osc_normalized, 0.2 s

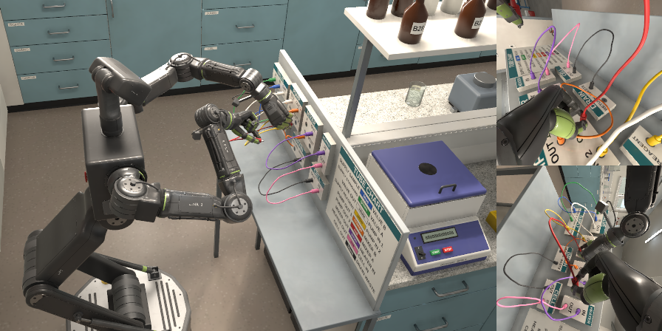R 487 -9 275, 70 -37 -61, 45 89 -2, 2, tips 15 35 124, 16 58 125, 7 45 63, -10 43 56, -22 41 51. L 649 120 220, 76 20 -62, 0 95 30, 2, tips 15 -34 124, 16 -57 126, 7 -45 63, -10 -43 56, -22 -42 51. Base. Camera 2 -1329 1373, 25 71 -66, 96 -27 7

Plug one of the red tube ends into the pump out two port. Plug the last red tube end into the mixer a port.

[0.000, 0.000, 0.000, 0.000, 0.000, 0.000, 1.00, 0.000, 0.000, 0.000, 0.000, 0.000, 0.000, 0.000, 0.000, 0.000, 0.000, 0.000, 0.000, 0.000, 0.000, 0.000, 0.000, 0.000, 0.000, 0.000, 0.000, 0.000, 1.00, 0.000, 0.000, 0.000, 0.000, 0.000, 0.000, 0.000, 0.000, 0.000, 0.000, 0.000, 0.000, 0.000, 0.000, 0.000, 0.000, 0.000, 0.000]
